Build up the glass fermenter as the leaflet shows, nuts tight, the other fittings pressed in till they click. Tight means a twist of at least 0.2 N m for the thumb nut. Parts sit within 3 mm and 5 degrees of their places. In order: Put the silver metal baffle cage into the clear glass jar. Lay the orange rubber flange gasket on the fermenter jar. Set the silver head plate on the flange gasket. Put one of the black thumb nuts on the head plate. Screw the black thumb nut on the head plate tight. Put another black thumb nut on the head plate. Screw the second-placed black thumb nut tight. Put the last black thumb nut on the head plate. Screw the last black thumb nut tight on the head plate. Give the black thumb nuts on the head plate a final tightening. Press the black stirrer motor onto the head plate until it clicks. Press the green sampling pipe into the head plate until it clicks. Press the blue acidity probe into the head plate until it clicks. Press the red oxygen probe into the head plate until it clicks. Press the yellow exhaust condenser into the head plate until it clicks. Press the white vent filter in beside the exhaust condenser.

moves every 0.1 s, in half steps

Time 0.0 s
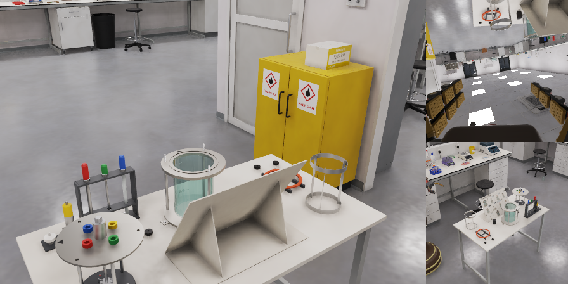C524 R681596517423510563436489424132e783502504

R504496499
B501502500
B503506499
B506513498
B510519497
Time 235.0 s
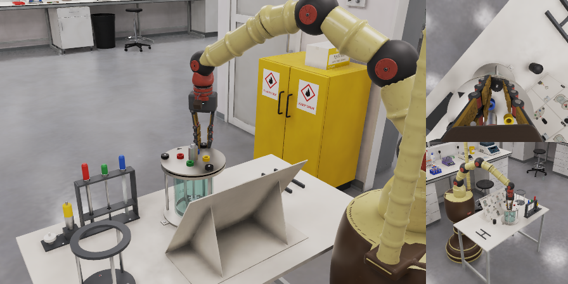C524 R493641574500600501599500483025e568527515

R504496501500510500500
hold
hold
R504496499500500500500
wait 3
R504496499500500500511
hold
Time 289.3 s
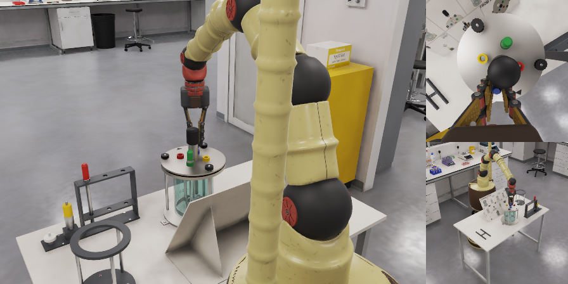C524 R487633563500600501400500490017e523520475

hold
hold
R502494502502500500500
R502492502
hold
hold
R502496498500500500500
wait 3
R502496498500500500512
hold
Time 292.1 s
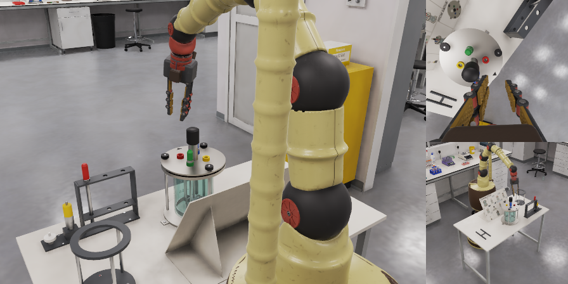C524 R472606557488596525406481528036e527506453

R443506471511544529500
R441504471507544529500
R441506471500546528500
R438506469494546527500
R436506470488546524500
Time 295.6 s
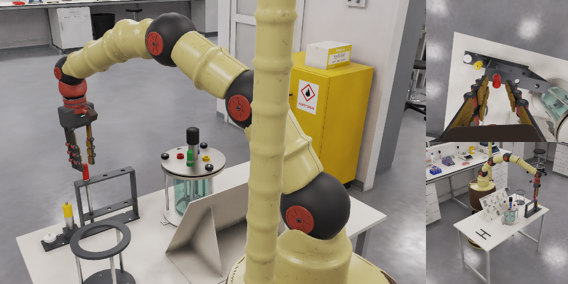C524 R403637525500600500562500578036e482535463

R500546502
R506522497
R506504497
hold
hold
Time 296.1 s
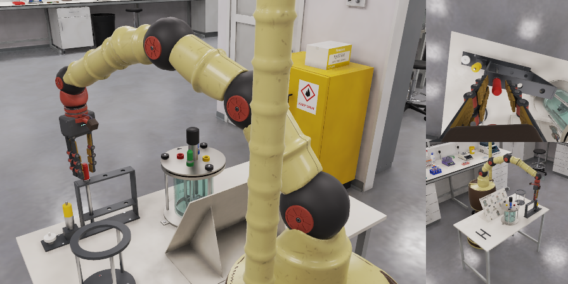C524 R403642525500600500562500578036e481537463

R502498500500500500464
hold
R504496499
hold
hold
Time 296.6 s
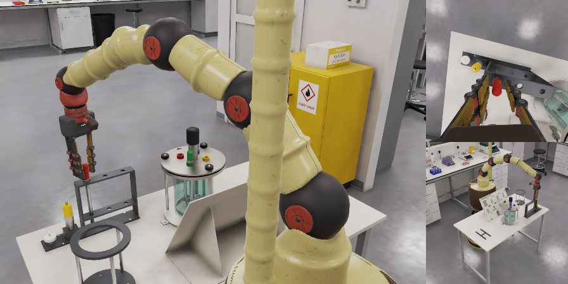C524 R402642525500600500562500578034e481537464

hold
hold
hold
hold
hold
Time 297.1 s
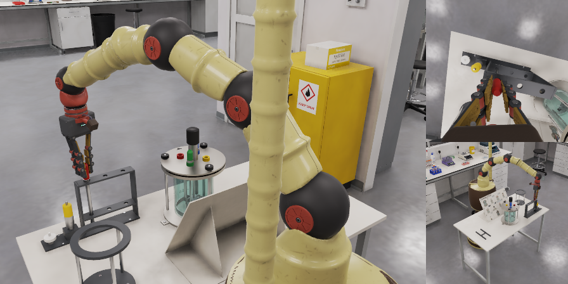C524 R403642525500600500562500578017e481537464

hold
hold
R502460500
R502422500
R502390500
R504388499
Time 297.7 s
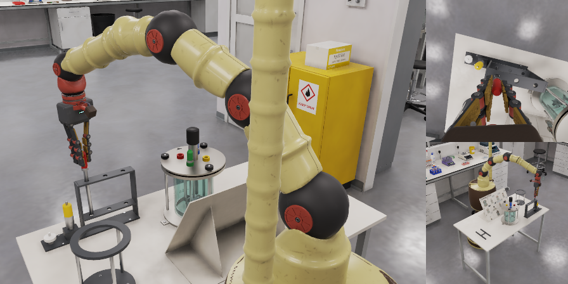C524 R403630525500600500562500578017e483533462

R502382502
R502386502
R502386502
R504390501500504500500
R524408508500520500500
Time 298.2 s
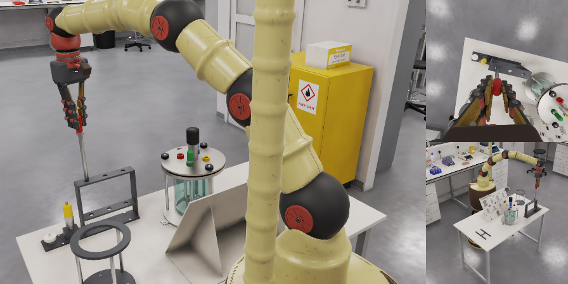C524 R403600525500600500563500578017e486527460

R543432516500538500500
R556458522500548500500
R558472523500552498500
R556484522500552498500
R556486522500552500500
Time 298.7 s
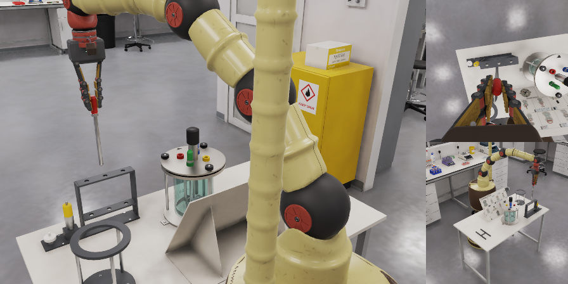C524 R415590531500600500589500545017e494520460

R556488522500552500500
R558486521500552500500
R558488521502552498500
R558488521502552498500
R556488522500552498500
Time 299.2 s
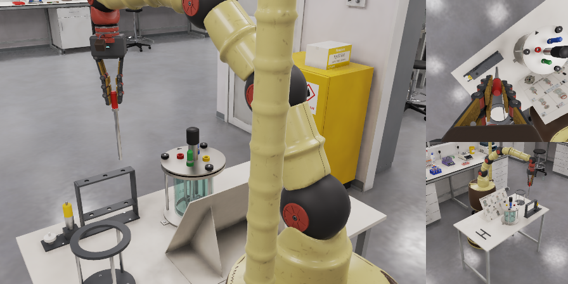C524 R430588536500600500600500499017e502515460

R558488521500552500500
R558488521500552500500
R558486521502552500500
R556488522502552498500
R556488522500552498500
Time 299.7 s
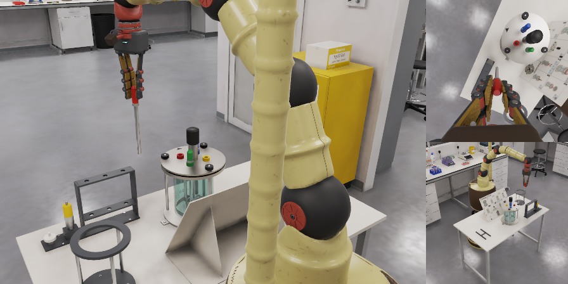C524 R444585542500600500588500452017e510512460

R556490522500552498500
R558488521500552500500
R558486521502552500500
R558486521502550500500
R558490521500550498500
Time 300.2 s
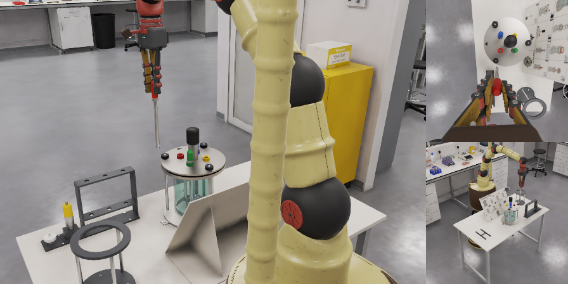C524 R458583548500600500556500417017e517509460

R556492522500552498500
R554496524500552498500
R554502522502550500500
R547516515502542500500
R536524511500532500500
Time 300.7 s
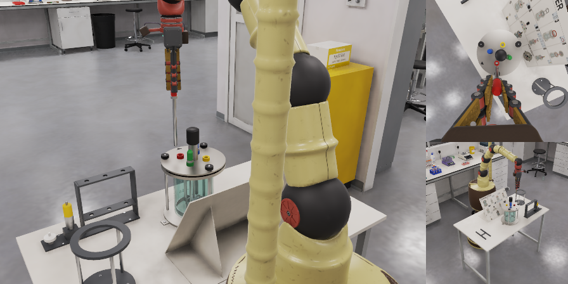C524 R472585554500600500514500401017e522508461

R521518503500518498500
R506504501
hold
hold
R504496497
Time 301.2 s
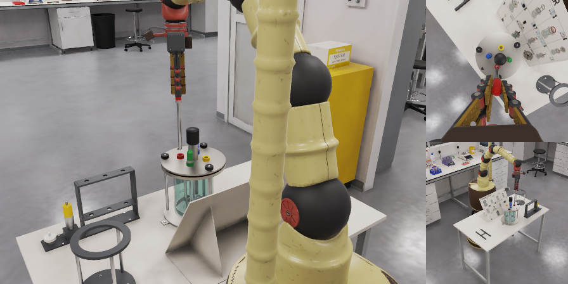C524 R474587554500600500506500400017e523509462

hold
hold
R504496497
hold
hold
hold
